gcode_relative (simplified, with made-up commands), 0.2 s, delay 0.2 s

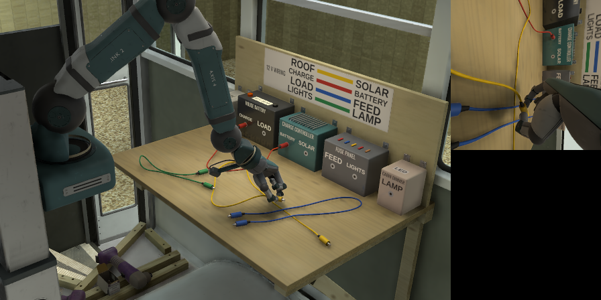R 526 -237 36, 10 -62 -78, 93 34 -15, 2, tips 17 33 107, 21 56 109, 7 45 63. Base. Camera -401 -1137 806, 57 69 -44, 78 -63 1

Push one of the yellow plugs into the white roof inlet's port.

G91 G1 X13.2 Y45.2 Z0.9 A-1.5 B3.0 C7.8 S0.6
M100 (thumb) 0.0 2.2 -2.5
M100 (index) 0.3 -1.1 -1.4
